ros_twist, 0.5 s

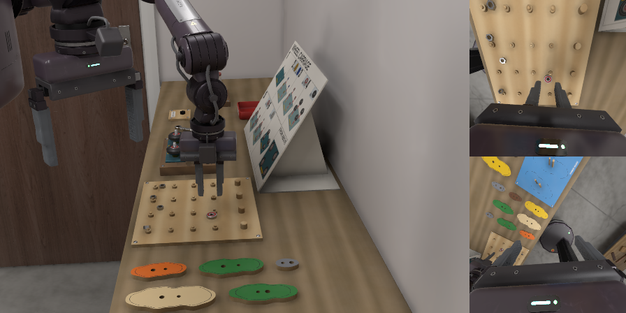R 374 -263 312, 0 0 -100, -74 -68 0, 110. L 483 98 64, 0 0 -100, 100 3 0, 28. Base. Camera 589 -914 571, -5 92 -39, 100 4 -2

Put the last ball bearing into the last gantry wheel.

right_twist: {linear: {x: 0.000, y: 0.002, z: 0.000}, angular: {x: 0.00, y: 0.00, z: 0.00}}
right_gripper: {position: 0.110}
left_twist: {linear: {x: 0.001, y: -0.009, z: -0.039}, angular: {x: 0.00, y: -0.01, z: -0.08}}
left_gripper: {position: 0.028}
cmd_vel: {linear: {x: 0.000, y: 0.000}, angular: {z: 0.000}}
